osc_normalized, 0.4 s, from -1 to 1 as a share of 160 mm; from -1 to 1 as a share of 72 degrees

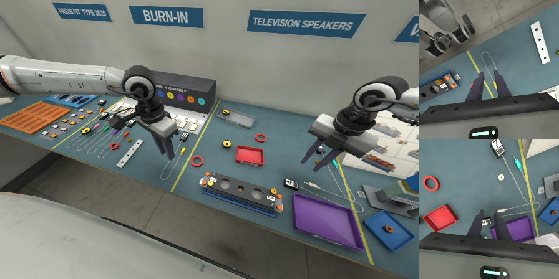R 500 -226 89, -1 1 -100, -50 -86 0, 30. L 387 262 92, 0 -1 -100, 31 95 -1, 30. Base. Camera 146 24 497, 64 21 -74, 31 -95 0

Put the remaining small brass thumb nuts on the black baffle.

[0.369, -0.335, -0.021, 0.000, 0.005, 0.227, 0.53, 0.133, 0.545, -0.013, -0.002, -0.004, 0.224, 0.54, 0.000, 0.000, 0.000]
